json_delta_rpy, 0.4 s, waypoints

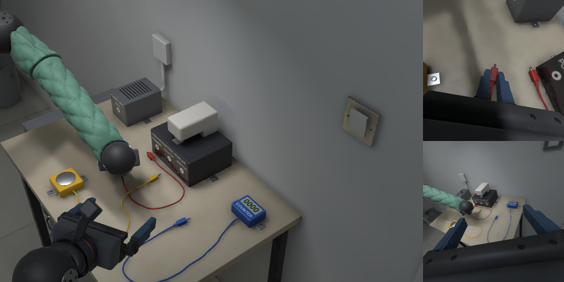R 676 -109 388, 53 78 -33, 82 -57 -2, 110. L 688 431 35, 0 73 -68, 100 0 0, 13. Camera 689 -754 1082, 18 75 -64, 97 -22 1

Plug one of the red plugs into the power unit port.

{"right": {"position": {"x": -0.3, "y": 0.0, "z": 0.1}, "rotation": {"roll": 0.0, "pitch": -0.1, "yaw": 0.0}}, "left": {"position": {"x": -4.9, "y": 33.3, "z": 27.4}, "rotation": {"roll": 0.2, "pitch": 0.0, "yaw": -9.8}, "grip": 0.01}}
